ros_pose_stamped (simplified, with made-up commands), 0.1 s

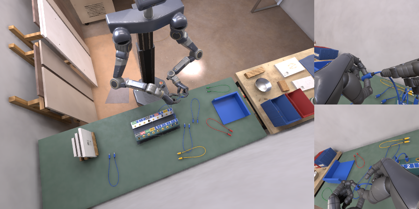R 514 79 1078, -6 90 -43, 99 0 -13, 14, tips 15 26 124, 15 68 125, 6 43 74, -10 40 66, -21 39 60. L 519 129 1041, 88 -26 -40, -46 -70 -55, 0, tips 17 -35 106, 19 -56 107, 6 -45 63, -10 -43 56, -22 -42 50. Base. Camera 875 -243 2131, -32 13 -94, 34 94 1
right_pose: {position: {x: 0.5145, y: 0.0791, z: 1.0782}, orientation: {x: -0.623, y: -0.573, z: -0.335, w: 0.415}}
right_gripper: {position: 0.0142}
right_thumb: {thumb_x: 0.0148, thumb_y: 0.0262, thumb_z: 0.1240}
right_index: {index_x: 0.0149, index_y: 0.0676, index_z: 0.1251}
right_middle: {middle_x: 0.0059, middle_y: 0.0432, middle_z: 0.0738}
right_ring: {ring_x: -0.0097, ring_y: 0.0399, ring_z: 0.0659}
right_little: {little_x: -0.0213, little_y: 0.0390, little_z: 0.0597}
left_pose: {position: {x: 0.5194, y: 0.1292, z: 1.0409}, orientation: {x: -0.747, y: 0.378, z: -0.539, w: 0.095}}
left_gripper: {position: 0.0004}
left_thumb: {thumb_x: 0.0173, thumb_y: -0.0351, thumb_z: 0.1058}
left_index: {index_x: 0.0191, index_y: -0.0563, index_z: 0.1070}
left_middle: {middle_x: 0.0064, middle_y: -0.0446, middle_z: 0.0628}
left_ring: {ring_x: -0.0100, ring_y: -0.0430, ring_z: 0.0558}
left_little: {little_x: -0.0220, little_y: -0.0420, little_z: 0.0504}
base: {forward: 0.0000, left: 0.0000, turn_left: 0.000}

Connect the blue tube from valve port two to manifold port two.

right_pose: {position: {x: 0.5127, y: 0.0881, z: 1.0732}, orientation: {x: -0.623, y: -0.573, z: -0.334, w: 0.415}}
right_gripper: {position: 0.0143}
right_thumb: {thumb_x: 0.0143, thumb_y: 0.0259, thumb_z: 0.1239}
right_index: {index_x: 0.0147, index_y: 0.0670, index_z: 0.1251}
right_middle: {middle_x: 0.0057, middle_y: 0.0435, middle_z: 0.0740}
right_ring: {ring_x: -0.0097, ring_y: 0.0398, ring_z: 0.0662}
right_little: {little_x: -0.0211, little_y: 0.0390, little_z: 0.0598}
left_pose: {position: {x: 0.5194, y: 0.1294, z: 1.0410}, orientation: {x: -0.746, y: 0.378, z: -0.539, w: 0.096}}
left_gripper: {position: 0.0000}
left_thumb: {thumb_x: 0.0202, thumb_y: -0.0503, thumb_z: 0.0978}
left_index: {index_x: 0.0218, index_y: -0.0415, index_z: 0.0972}
left_middle: {middle_x: 0.0065, middle_y: -0.0441, middle_z: 0.0630}
left_ring: {ring_x: -0.0104, ring_y: -0.0424, ring_z: 0.0560}
left_little: {little_x: -0.0214, little_y: -0.0415, little_z: 0.0507}
base: {forward: 0.0002, left: -0.0001, turn_left: 0.000}
